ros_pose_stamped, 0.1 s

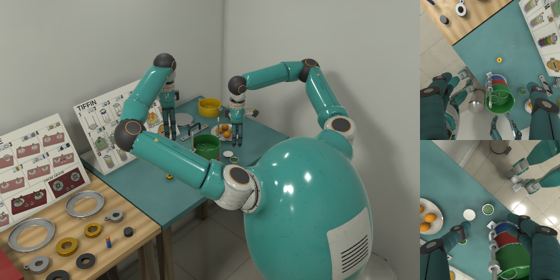R 419 -78 1005, -1 -1 -100, -81 58 0, 63, tips 0 -43 146, 12 37 147, -12 37 147. L 463 203 1149, 1 0 -100, 90 -43 1, 126, tips 0 75 146, 12 -74 147, -12 -74 147. Base. Camera -633 823 1945, 66 -49 -57, -59 -81 0
right_pose: {position: {x: 0.4192, y: -0.0777, z: 1.0051}, orientation: {x: 0.457, y: -0.889, z: 0.003, w: 0.006}}
right_gripper: {position: 0.0626}
right_thumb: {thumb_x: 0.0000, thumb_y: -0.0428, thumb_z: 0.1457}
right_index: {index_x: 0.0115, index_y: 0.0373, index_z: 0.1470}
right_middle: {middle_x: -0.0115, middle_y: 0.0365, middle_z: 0.1467}
left_pose: {position: {x: 0.4634, y: 0.2031, z: 1.1486}, orientation: {x: 0.845, y: 0.535, z: 0.004, w: 0.004}}
left_gripper: {position: 0.1261}
left_thumb: {thumb_x: 0.0000, thumb_y: 0.0753, thumb_z: 0.1456}
left_index: {index_x: 0.0115, index_y: -0.0739, index_z: 0.1467}
left_middle: {middle_x: -0.0115, middle_y: -0.0736, middle_z: 0.1466}
base: {forward: 0.0000, left: 0.0000, turn_left: 0.000}

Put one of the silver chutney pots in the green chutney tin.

right_pose: {position: {x: 0.4224, y: -0.0773, z: 0.9769}, orientation: {x: 0.442, y: -0.897, z: 0.003, w: 0.006}}
right_gripper: {position: 0.0599}
right_thumb: {thumb_x: 0.0000, thumb_y: -0.0415, thumb_z: 0.1457}
right_index: {index_x: 0.0115, index_y: 0.0325, index_z: 0.1464}
right_middle: {middle_x: -0.0115, middle_y: 0.0324, middle_z: 0.1462}
left_pose: {position: {x: 0.4634, y: 0.2030, z: 1.1486}, orientation: {x: 0.845, y: 0.535, z: 0.004, w: 0.004}}
left_thumb: {thumb_x: 0.0000, thumb_y: 0.0746, thumb_z: 0.1454}
left_index: {index_x: 0.0115, index_y: -0.0731, index_z: 0.1466}
left_middle: {middle_x: -0.0115, middle_y: -0.0737, middle_z: 0.1465}
base: {forward: -0.0002, left: 0.0000, turn_left: 0.000}
